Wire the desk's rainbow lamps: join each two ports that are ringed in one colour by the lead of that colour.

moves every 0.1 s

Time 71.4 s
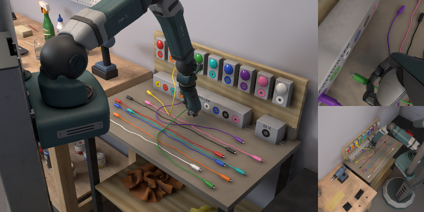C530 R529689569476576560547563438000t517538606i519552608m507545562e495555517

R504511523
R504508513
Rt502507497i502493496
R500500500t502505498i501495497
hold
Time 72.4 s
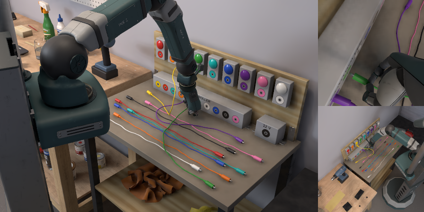C530 R530692575479575562543564437000t517537607i519553608m507545562e494561520

R500500502502507500500
R501500502
R502500502
R503500503
R503499503
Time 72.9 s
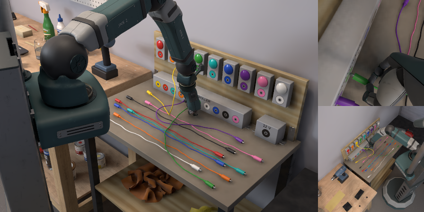C530 R531692576482575564540565435000t517537607i519553608m507545562e494561521

R503498502
R504496500500500500500t501506497i501494497
R504496500t502507496i502493496
R504496500t502508496i502492495
Rt503509495i502491494
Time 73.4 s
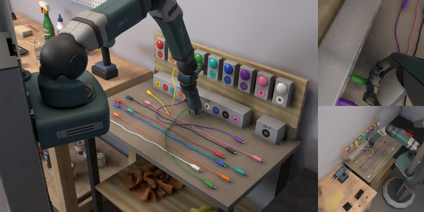C530 R532690575482575564540565435000t516537606i521553608m507545562e494561520

R503498501t502510495i500490494
Rt503511494
Ri502490494
hold
R503499502
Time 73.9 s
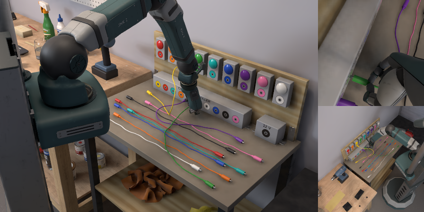C530 R532690575482575564540565435000t516538606i520553608m507545562e494560520

R504499504
R505499505
R506499505
R506499505
R506499506
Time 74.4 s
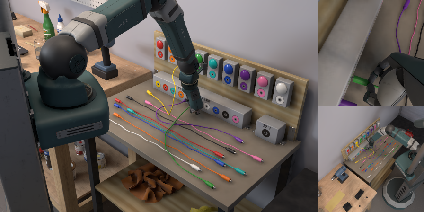C530 R533691576482575564540565435000t515538606i520553608m507545562e494561520

R507498507
R508498508
R509498509
R507499507
hold
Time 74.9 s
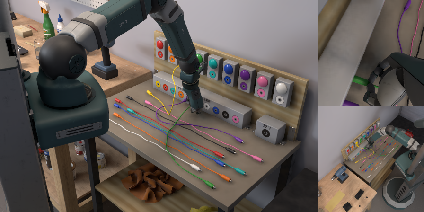C530 R533690577482575564540565435000t515538606i520553608m507545562e495562520

hold
R504498504
R502498502
R500499500
R499499499
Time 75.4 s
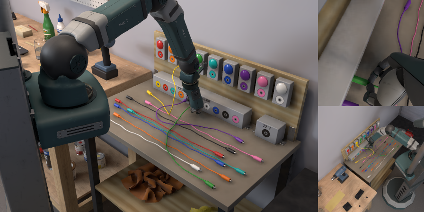C530 R533690577483575564540565435000t515538606i520552608m507545562e495562520

hold
Rt503509495i501491495
Rt502506497i500494497
Rt502505497i500495497
hold
Rt502503498i500499498m500500502
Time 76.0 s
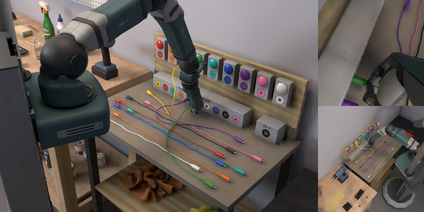C530 R533690577482575564540565435000t516537607i519552608m507545562e495561520

Rt502498499i500505499m500498507
Rt502494501i499510500m500497508
Rt501494502i499509501m500499508
Rt500496500
Rm500501504
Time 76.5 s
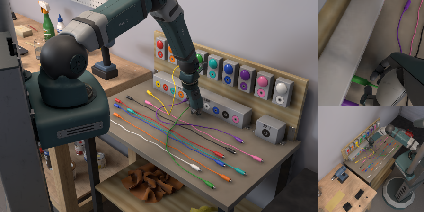C530 R533690577482575564540565435007t518531607i518563608m507543572e494561520

hold
hold
hold
R499488492
R497476482
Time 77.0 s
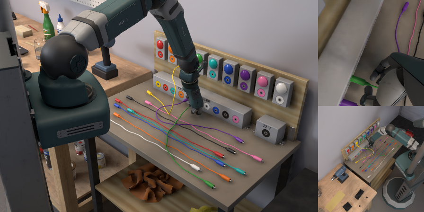C530 R533687575483575564540565435007t518531606i518563608m507544575e494559520

R494467468500496498500
R492467457500491497500
R495478451501482493500
R500492449500475489500
R504500448499471487500
